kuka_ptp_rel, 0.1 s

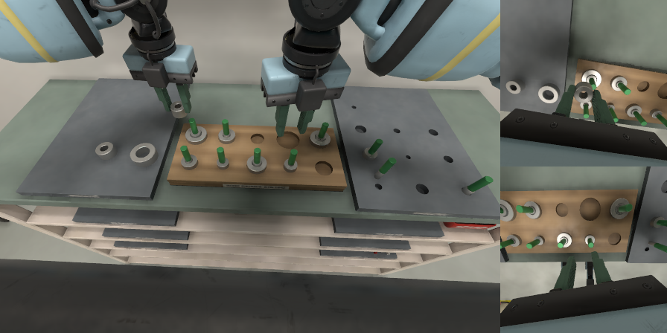R joints 121 22 -80 102 96 -100 68, 462 -59 159, 1 0 -100, 22 -98 0, 30. L joints 126 35 -93 91 -83 91 -127, 549 178 126, 1 0 -100, -6 -100 0, 32. Torso joints 405. Base. Head 3 56. Camera 185 3 438, 56 2 -83, 4 -100 0

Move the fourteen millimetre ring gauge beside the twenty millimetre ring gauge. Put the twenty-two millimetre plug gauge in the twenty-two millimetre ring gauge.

R: PTP_REL {A1 -0.47, A2 4.23, A3 0.52, A4 2.61, A5 0.02, A6 -0.23, A7 0.12}
L: PTP_REL {A1 -0.22, A2 -3.47, A3 0.14, A4 -1.75, A5 -0.07, A6 0.09, A7 0.28}
L: GRIP(0.0)
